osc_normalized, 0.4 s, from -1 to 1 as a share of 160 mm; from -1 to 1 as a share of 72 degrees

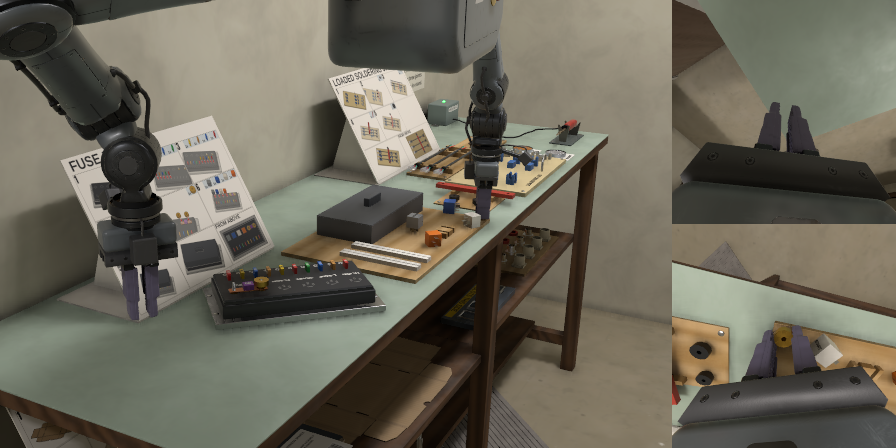R 24 -704 28, 0 0 -100, -27 96 0, 24. L 301 260 152, 0 0 -100, -71 -71 0, 14. Base. Camera -324 1191 649, 33 -89 -33, -94 -35 1

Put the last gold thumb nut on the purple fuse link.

[0.013, 0.022, 0.103, 0.001, 0.000, 0.021, 1.00, 0.000, 0.000, 0.000, 0.000, 0.000, 0.000, 0.70, 0.000, 0.000, 0.000]
